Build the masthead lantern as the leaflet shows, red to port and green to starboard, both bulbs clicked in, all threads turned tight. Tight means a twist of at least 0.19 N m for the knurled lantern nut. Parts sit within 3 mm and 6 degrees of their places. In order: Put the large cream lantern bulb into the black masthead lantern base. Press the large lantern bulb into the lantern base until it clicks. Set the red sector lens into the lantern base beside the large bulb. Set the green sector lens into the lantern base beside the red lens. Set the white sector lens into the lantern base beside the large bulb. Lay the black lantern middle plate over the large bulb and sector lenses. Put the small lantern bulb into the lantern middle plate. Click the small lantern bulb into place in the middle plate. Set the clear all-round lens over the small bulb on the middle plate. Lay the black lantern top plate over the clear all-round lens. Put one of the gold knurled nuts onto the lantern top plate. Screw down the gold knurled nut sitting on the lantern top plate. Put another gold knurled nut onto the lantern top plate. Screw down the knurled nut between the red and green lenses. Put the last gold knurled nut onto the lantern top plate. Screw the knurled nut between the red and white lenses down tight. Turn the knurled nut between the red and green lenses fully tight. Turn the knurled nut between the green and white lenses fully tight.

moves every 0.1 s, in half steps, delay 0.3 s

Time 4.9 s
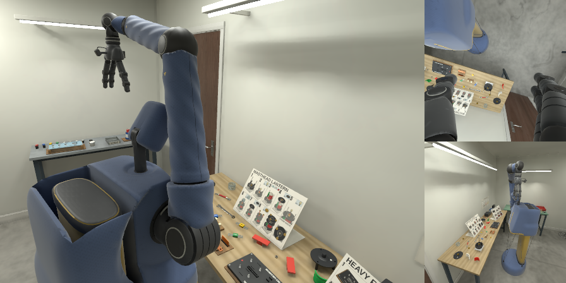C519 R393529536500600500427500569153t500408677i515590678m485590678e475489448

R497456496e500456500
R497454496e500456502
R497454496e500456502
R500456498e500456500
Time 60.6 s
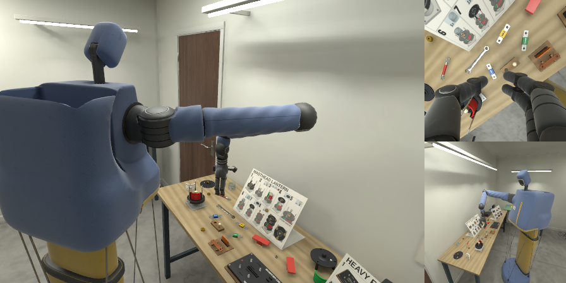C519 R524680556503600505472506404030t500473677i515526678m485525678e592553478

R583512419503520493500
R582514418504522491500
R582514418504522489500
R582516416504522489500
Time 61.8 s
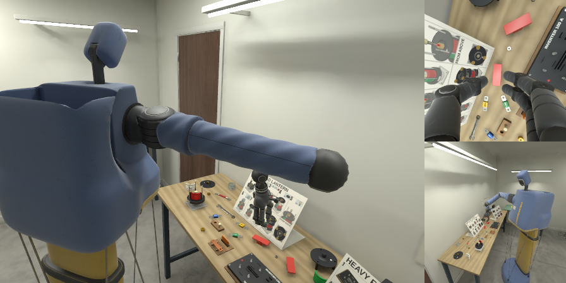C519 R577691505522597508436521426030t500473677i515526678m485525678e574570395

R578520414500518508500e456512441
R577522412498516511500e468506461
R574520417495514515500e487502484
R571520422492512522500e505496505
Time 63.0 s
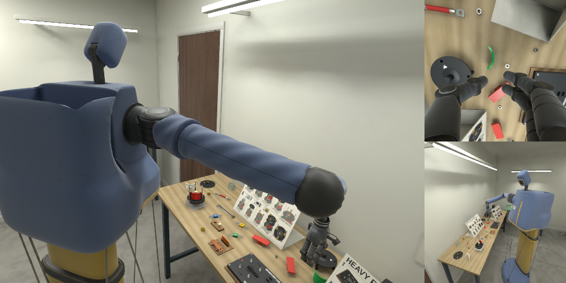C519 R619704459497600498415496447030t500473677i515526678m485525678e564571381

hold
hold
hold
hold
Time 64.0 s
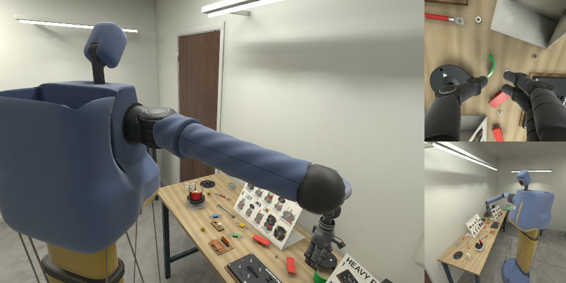C519 R621705457496600497415495447029t500474677i515525678m485525678e565571381

R508548488500500500500t500498501i500500501m500501501e520508529
R501542496m500502501e520506529
R496532499t500497501e514504522
R496522499m500501500e512504518
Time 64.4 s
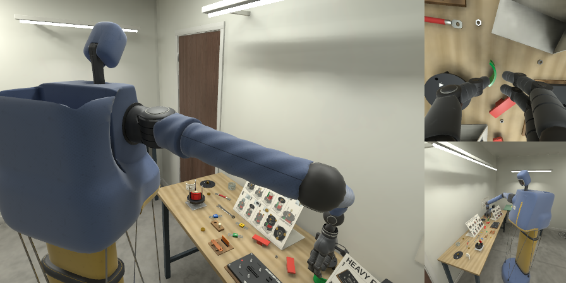C519 R624714454495600497415494448022t500478676i515523678m485521677e568572385

R496510499
R498500500
hold
Rt500504500i500495500m500496500
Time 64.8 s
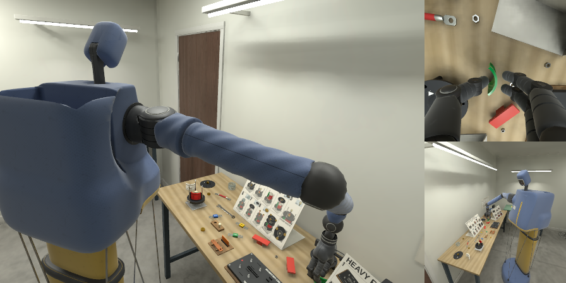C519 R624719454495600497415494447026t500475677i515523678m485523678e569572387

Rt500505500i500494500m500495500
Rt500505500i500494500m500495500
Rt500505500i500494500m500495500
Rt500505500i500494500m500495500
Rt500505500i500494500m500495500
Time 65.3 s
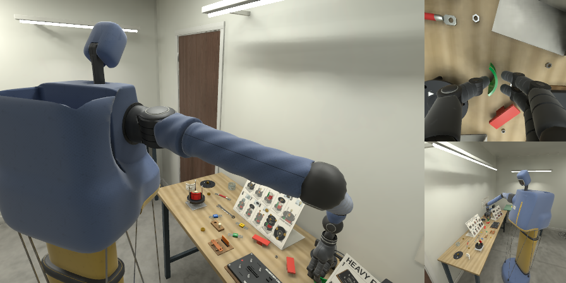C519 R624719454495600497415495447018t500479677i515519678m485520678e569572387

Rt500505500i500494500m500495500
Rt500505500i500494500m500495500
Rt500505500m500495500
Rt500502500i500497499m500494500
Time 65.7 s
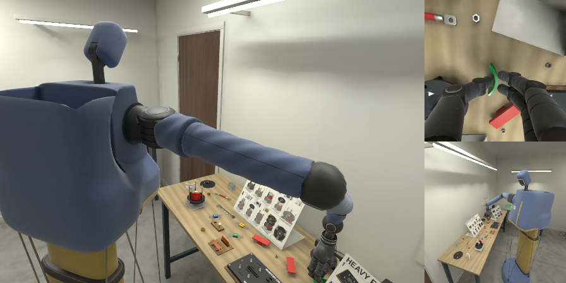C519 R624719454496600497415495447006t500485677i515512679m485514678e569572387

Rt500503498i500496498m500498498
Rt500507497i500494497m500496498
Rt500510495i500492496m500495497
Rm500494497
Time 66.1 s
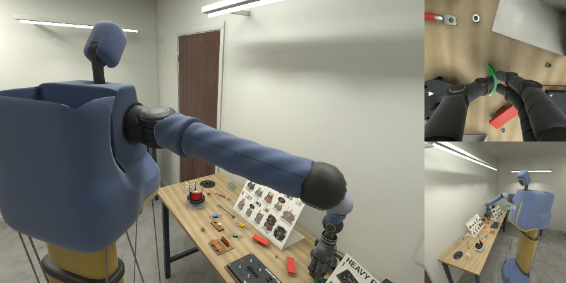C519 R624719454496600497415495447000t500488677i515509679m485510679e569572387

Ri500492497m500493497
R498488500
R498480500
R496472499
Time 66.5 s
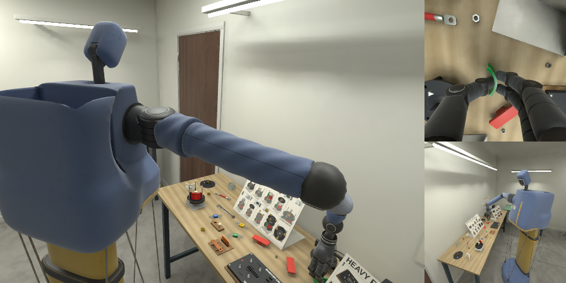C519 R624719454495600497415495447000t500489676i515508678m485510678e569572387

R496468499
R496462499
R498462498e495502493
R498468498
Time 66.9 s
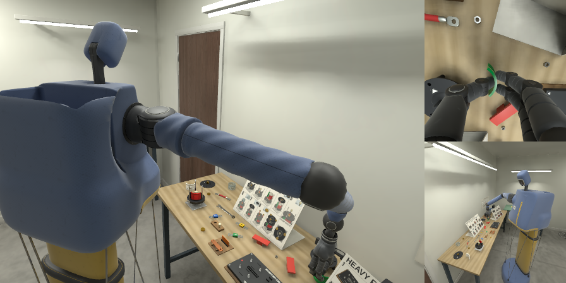C519 R624716454496600497415495447000t500489676i515508678m485510678e568571385

R498476500
R498486500
hold
hold
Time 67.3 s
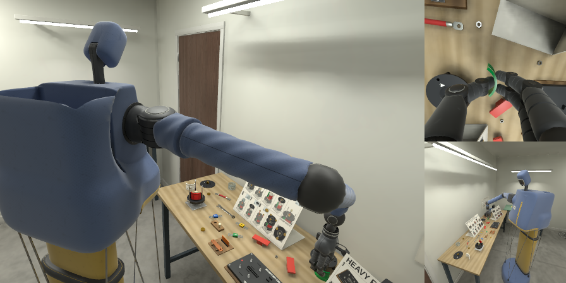C519 R624709454496600497415495447000t500489676i515508678m485510678e566571382

R494484503
R493470507502502498500
R486458523503504493500
R479454541504506487500e489506486
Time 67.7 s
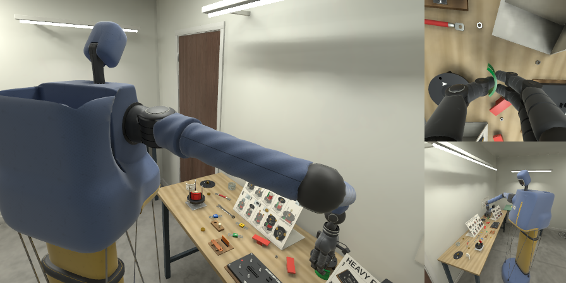C519 R624708454496600497415495447000t500489676i515508678m485510678e566571382

R467454565505508483500e490514488
R455456584508510478500e490514488
R445460596511510472500e492506491
R437466601513512469500e497508496
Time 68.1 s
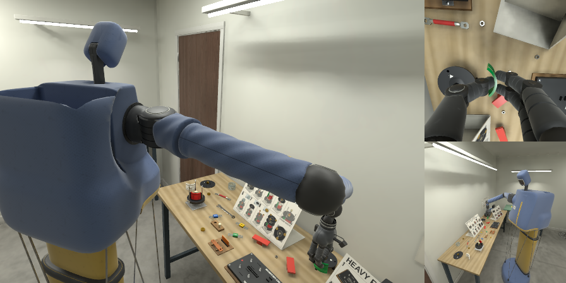C519 R622700460502600499413501450000t500489676i515508678m485510678e562572378

R432468602515514469500e505508507
R429472601515514471500e516508521
R427474597514514479500e530498541
R427474597514514487500e542492563
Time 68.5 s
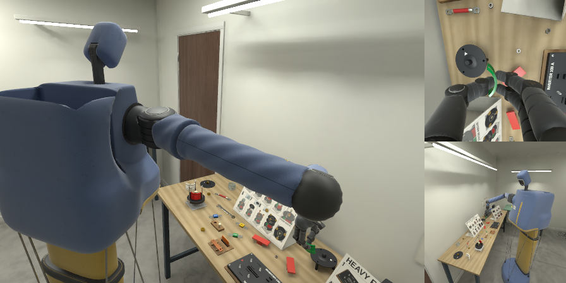C519 R611693480522597506412523458000t500489676i515508678m485510678e562573378

R424474596511516496500e553490578
R422474596511516502500
R422472594510516510500
R419474590509516517500
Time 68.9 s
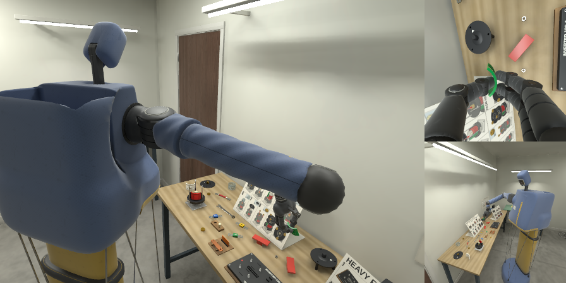C519 R597687500537592511412539471000t500489676i515508678m485510678e571572390

R419474588508516521500
R417474589506518521500
R416474587504518520500
R415474587503518518500
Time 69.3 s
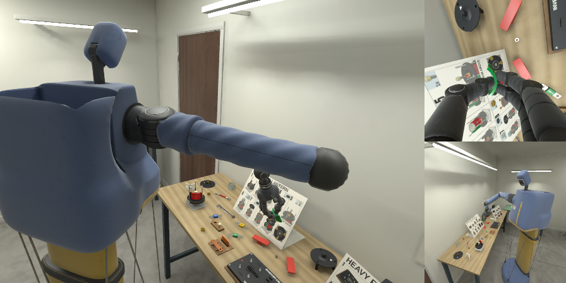C519 R581683520531594514407533484000t500489676i515508678m485510678e583566413

R410476584503518518500e526472617
R409476582503520516500e518468619
R409476580505520513500e514466619
R407478578504518511500e508468619
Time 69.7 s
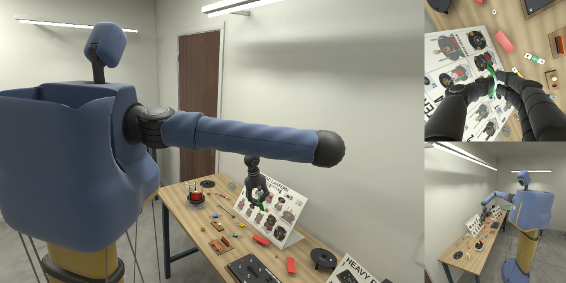C519 R563678538521597513402521497000t500489676i515508678m485510678e591560439

R407478578504518511500
R404480577504518511500
R404482575504518509500
R402482575503518507500e484476623
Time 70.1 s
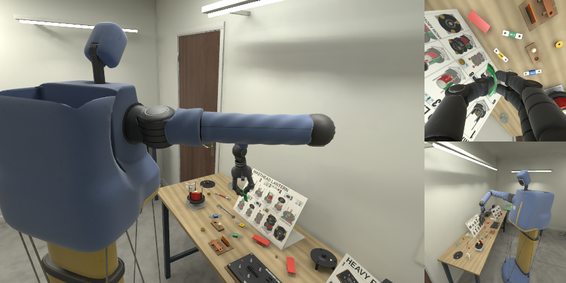C519 R545674555514598513401513512000t500489676i515508678m485510678e593553467

R400484574505518507500e478478620
R397486572507518507500e473484615
R399490568507516507500e468492610
R399490568505514507500e463494609
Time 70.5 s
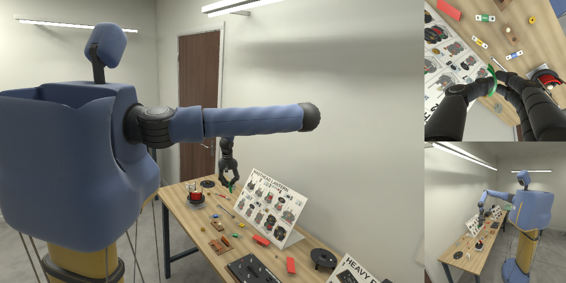C519 R525671572510598514403506525000t500489676i515508678m485510678e589547495

R397496568500514510500e454498612
R395498568492514514500e446498614
R398504566486512515500e446504604
R404504563485512515500e448508591
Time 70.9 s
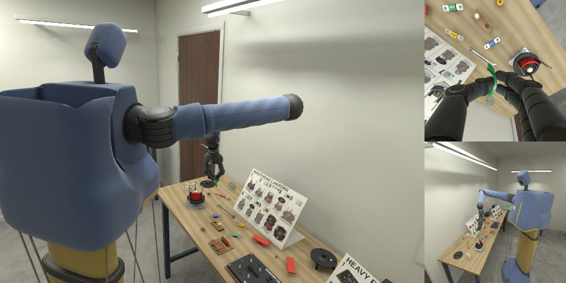C519 R505670587508598517407501536000t500489676i515508678m485510678e580545522

R414510553485510515500
R425510543488506512500
R437510532494504509500
R448510526498504509500
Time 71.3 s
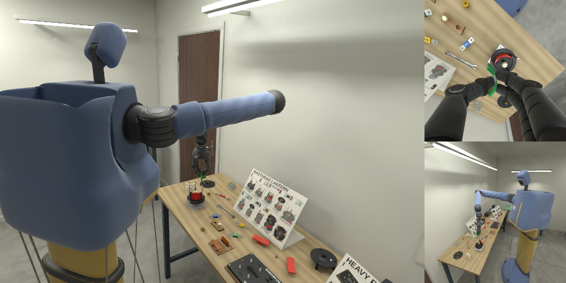C519 R484671600499600506411496545000t500489676i515508678m485510678e568546543

R461508519
R474506511501502504500
R485502507
hold
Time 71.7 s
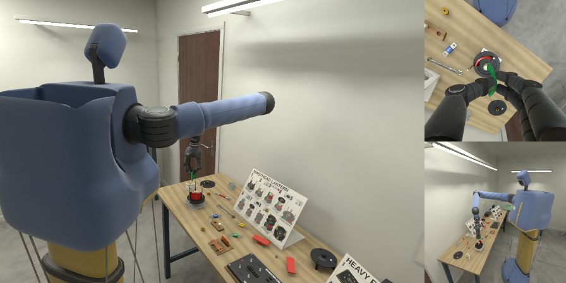C519 R472674607493600501413493549000t500489676i515508678m485510678e562550552

hold
hold
hold
Re502498498
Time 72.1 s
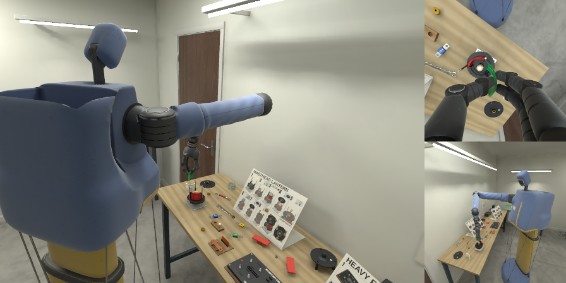C519 R470675609492600502413492549000t500489676i515508678m485510678e561551553

R497498496
hold
hold
hold
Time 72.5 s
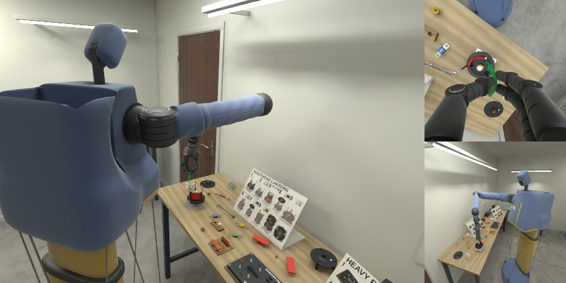C519 R470675609491600502413492549000t500489676i515508678m485510678e561550553

R502506498
R505520495500502498500
R505536495
R502550498
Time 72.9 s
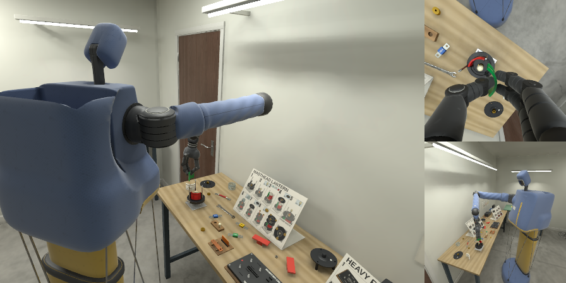C519 R470675608491600502413492549000t500489676i515508678m485510678e562551553

R498560498e499540504
R498564498e495540507
R498562498i500491496m500494498
R498556498
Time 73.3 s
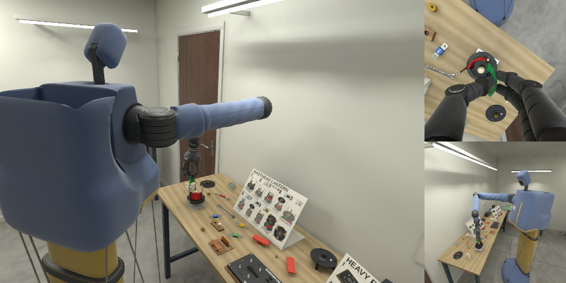C519 R471686608492600501414493550000t500489676i515508678m485510678e561557554

R498548498
R498542498
R498532498e498522500
R499522496e502512498
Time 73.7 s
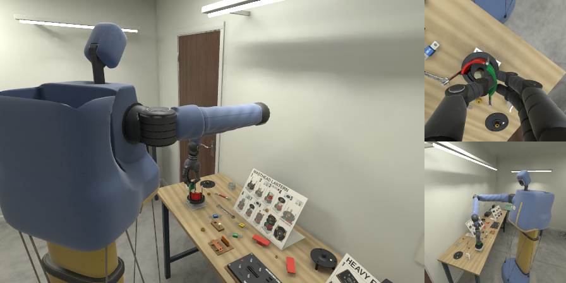C519 R471698608492600501414493550000t500489676i515508678m485510678e560565555

R501512496
R503506495
R502504498
R500506498
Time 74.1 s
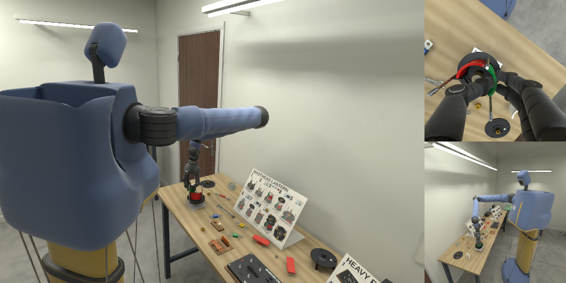C519 R472704608492600501414493550000t500489676i515508678m485510678e559568555

R498508498
R498506498
R498504498
hold
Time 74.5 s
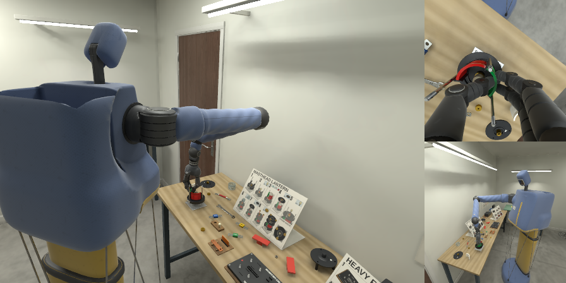C519 R472706607492600502414492550000t500489676i515508678m485510678e560569555

hold
Rt500504498i500496498m500497499
Rt500500501i500499500m500499500
Rt500499500i500501500m500502500
Rt500497500i500503500m500503500
Rt500496500i500504500m500504500
